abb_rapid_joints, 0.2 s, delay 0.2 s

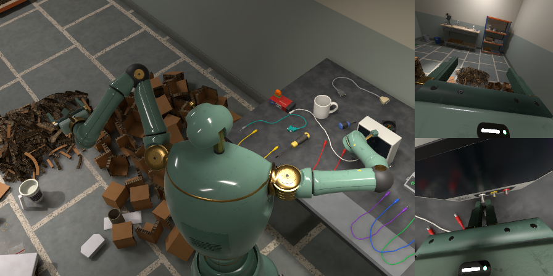R joints 107 77 -122 103 -144 61 59, 516 -503 848, 44 -26 -86, -52 -85 0, 10. L joints 147 19 53 136 -5 -129 113, 122 647 1280, 54 84 -7, 84 -55 -4, 110. Torso joints 277. Base. Camera -729 -370 2421, 57 28 -77, 32 -94 -11
T_ROB_R: MoveAbsJ [106.7,76.5,-121.8,102.8,-144.0,61.3,59.4], vmax, fine, tool0;
T_ROB_R: g_MoveTo 9.5;
T_ROB_L: MoveAbsJ [146.7,19.4,53.3,135.9,-5.2,-129.0,112.6], vmax, fine, tool0;
T_ROB_L: g_MoveTo 110.0;
Set_torso [276.6];
Set_base [0.0,0.0,0.0];

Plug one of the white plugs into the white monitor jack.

T_ROB_R: MoveAbsJ [106.4,75.2,-121.3,99.6,-140.6,60.0,57.0], vmax, fine, tool0;
T_ROB_R: g_MoveTo 0.0;
T_ROB_L: MoveAbsJ [146.4,19.1,53.3,136.1,-5.3,-128.9,112.7], vmax, fine, tool0;
Set_base [-0.1,0.0,0.0];
